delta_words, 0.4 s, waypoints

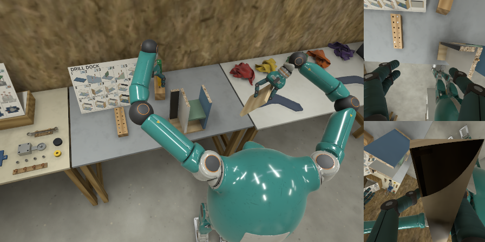R 430 832 764, -56 78 -27, 73 30 -62, 9, tips 0 -10 143, 12 14 146, -12 17 148. L -96 863 829, 0 100 0, 96 1 29, 101, tips 0 60 146, 12 -58 147, -12 -58 147. Base. Camera 1235, 5 81 58, 100 -7 0

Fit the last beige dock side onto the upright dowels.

R left 47 up 15 away 31 tipaway 16 cw 13 tipright 14 close 9t500535475i500462475m500463480 L right 0t500500500i500500500m500500500 B500500500
